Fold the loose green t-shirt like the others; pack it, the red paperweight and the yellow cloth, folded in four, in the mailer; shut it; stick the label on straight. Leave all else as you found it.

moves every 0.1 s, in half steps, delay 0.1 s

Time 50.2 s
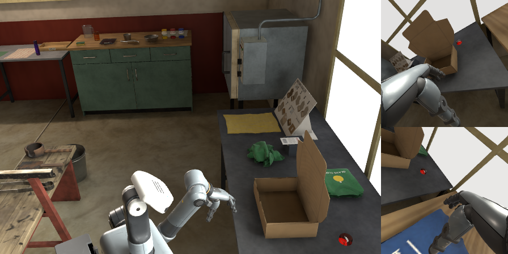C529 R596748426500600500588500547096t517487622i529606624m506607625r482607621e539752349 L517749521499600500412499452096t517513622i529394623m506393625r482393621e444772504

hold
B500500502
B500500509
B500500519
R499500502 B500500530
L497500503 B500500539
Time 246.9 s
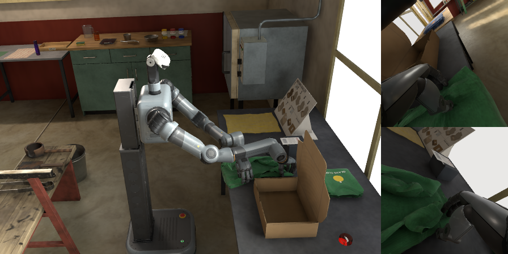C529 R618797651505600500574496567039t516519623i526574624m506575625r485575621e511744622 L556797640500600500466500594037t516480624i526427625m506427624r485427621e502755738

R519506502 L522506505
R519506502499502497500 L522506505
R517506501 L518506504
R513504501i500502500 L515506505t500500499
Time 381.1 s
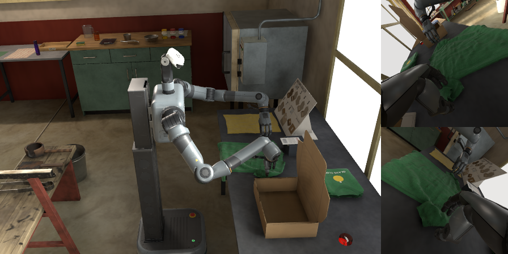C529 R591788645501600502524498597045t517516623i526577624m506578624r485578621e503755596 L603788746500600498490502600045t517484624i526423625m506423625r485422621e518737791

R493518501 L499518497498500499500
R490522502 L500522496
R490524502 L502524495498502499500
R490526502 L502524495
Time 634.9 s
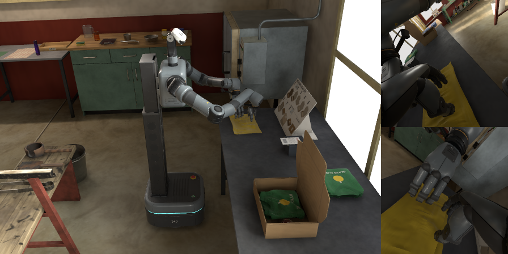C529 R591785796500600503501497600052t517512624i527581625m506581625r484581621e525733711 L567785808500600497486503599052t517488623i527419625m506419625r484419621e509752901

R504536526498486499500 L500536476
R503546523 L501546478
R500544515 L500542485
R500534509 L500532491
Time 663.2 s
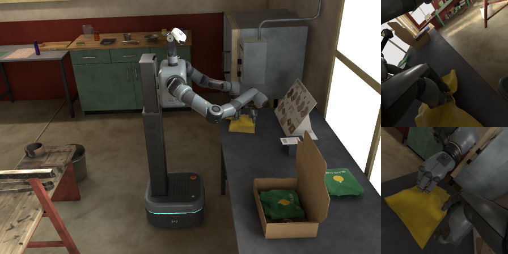C529 R592780781499600502494498600052t517512623i527581624m506581624r484581621e523731707 L562787800500600499494501600000t516465624i524449625m506449625r487452621e512753896

hold
hold
hold
R499500508t500497500i500503500m500504500r500504500
R497502516500502500500t500491500i501509500m500509500r499509500
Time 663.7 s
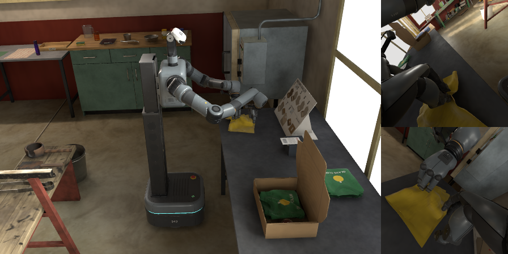C529 R592780781499600502494498600052t517512623i527581624m506581624r484581621e523731707 L562786800499600499494501600000t516465624i524449625m506449625r487452621e513753896

R498502525t500486500i501514500m500514500r499514500
R498504530500502500500t500485500i501512500m500515500r499514500
R496504533i501510500r499510500
R496504533500502500500
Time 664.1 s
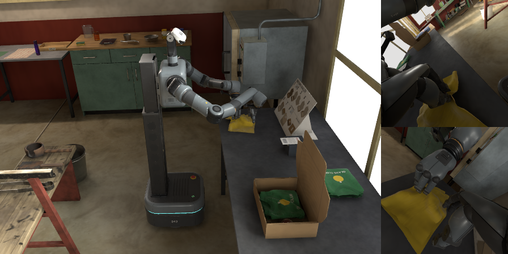C529 R591781786499600502495498600083t517497623i528596625m506597625r483597621e524732709 L562786800499600499494501600000t516465624i524449625m506449625r487452621e513753896

R496504533501502498500i500502500
R496504533501504498500e507500510
R496506533
R496508533502502501500
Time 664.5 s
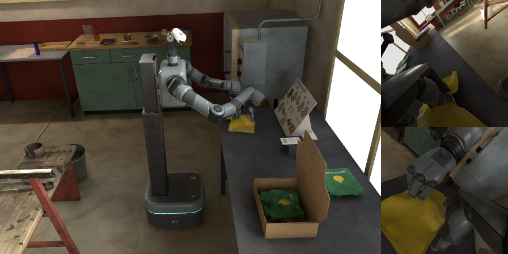C529 R591782794500600502497498600089t517494623i528599625m506600625r483599621e526732712 L562786800499600499494501600000t516465624i524449625m506449625r487452621e513753896

R495512531
R497516527
R495520526
R494522524
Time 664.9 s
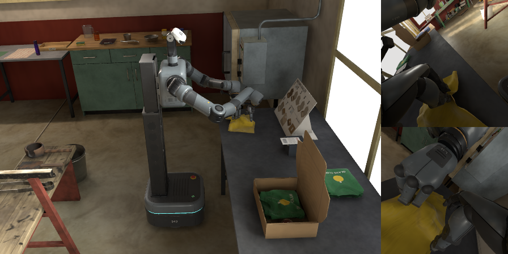C529 R590785800500600503498497600089t517494623i528599625m506600625r483599621e527735716 L562786800499600499494501600000t516465624i524449625m506449625r487452621e513753896

R496526518
R500530511
R498534504
R497534501
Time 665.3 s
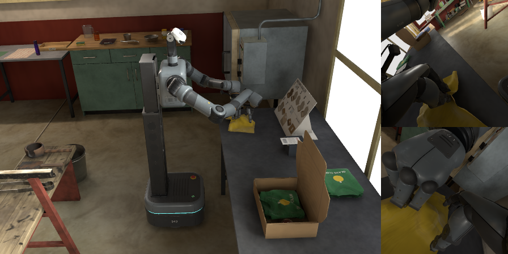C529 R589790803500600503497497600089t517494623i528599625m506600625r483599621e527737718 L562786800499600499494501600000t516465624i524449625m506449625r487452621e513753896

R500528500
R500518500
R500508500
R500502500
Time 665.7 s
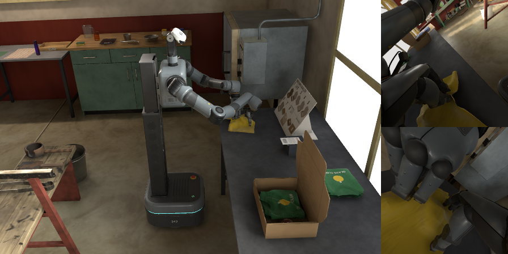C529 R589796804500600503497497600089t517494623i528599625m506600625r483599621e526739719 L562786800499600499494501600000t516465624i524449625m506449625r487452621e513753896

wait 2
R500502500
R500506500
R500508500
R500508500
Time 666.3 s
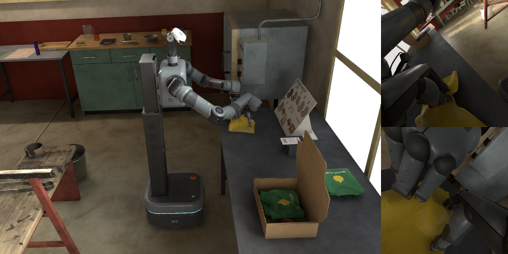C529 R589797804500600503497497600089t517494623i528599625m506600625r483599621e526739719 L562786800499600499494501600000t516465624i524449625m506449625r487452621e513753896

R498508499
R498510499
hold
Rt501501501
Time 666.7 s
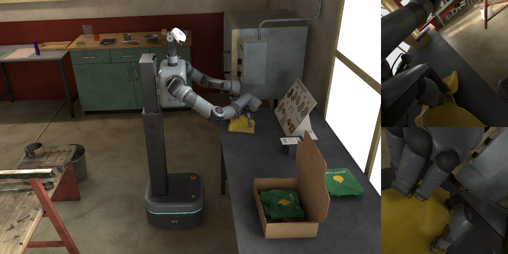C529 R589797804501600502497498600090t516493623i528599625m506600625r483599621e526740720 L562786800499600499494501600000t516465624i524449625m506449625r487452621e513753896

hold
hold
hold
Rt501503500i500497500m500497500r500499500
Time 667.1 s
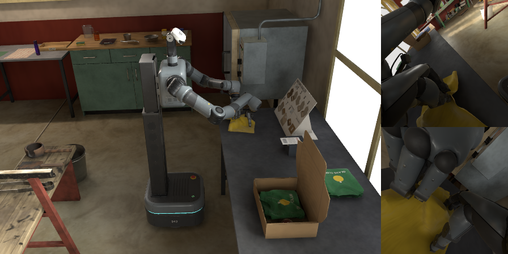C529 R589797804501600502497498600090t516493624i528599625m506600625r483599621e526739720 L562786800499600499494501600000t516465624i524449625m506449625r487452621e513753896

Rt500508500i499492500m500492500r501493500
Rt500512500i499488500m500488500r501489500
Rt500513500i499489500m500488500r501489500
Rt501514501i499489500m500488500r501489499
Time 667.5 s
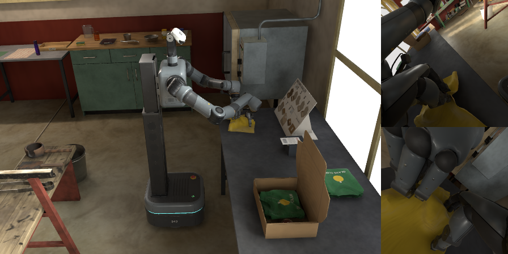C529 R589797803501600502497498600076t516497623i527589625m506590625r483591621e526739720 L562786800499600499494501600000t516465624i524449625m506449625r487452621e513753896

Rt501515501i499489500m500488500r501489500
Rt501514501i500495500m500495500r501490500
Rt501513500i500495500m500495500r500495500
Rt501512500r500497500
